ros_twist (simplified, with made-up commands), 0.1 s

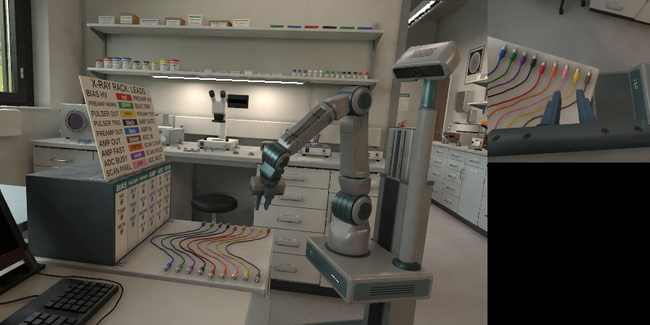R 395 -24 117, 2 -50 -87, -100 -4 0, 23. Base. Camera 711 1079 439, -21 -97 -15, -98 21 6

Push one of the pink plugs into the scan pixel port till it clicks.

twist: {linear: {x: 0.040, y: -0.133, z: -0.129}, angular: {x: -0.35, y: 0.03, z: -1.03}}
gripper: {position: 0.023}
cmd_vel: {linear: {x: 0.000, y: 0.000}, angular: {z: 0.00}}
